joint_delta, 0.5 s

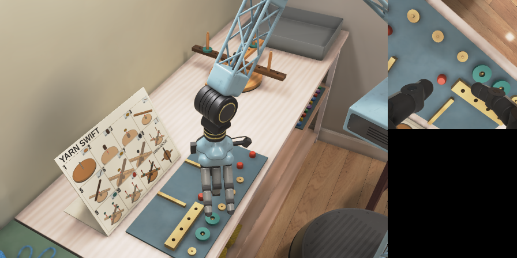R joints -42 45 23 109 -32 32 -57, 376 539 116, 0 0 -100, -80 61 0, 54, tips 0 -40 175, 30 122 160, 0 37 178, -30 122 159. Torso joints 580. Base. Camera -171 1125 1006, 55 -52 -65, -69 -73 -1

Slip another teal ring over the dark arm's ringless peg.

R426549483465486482551501t500501500i500504497m500500500r500503497 B500500500
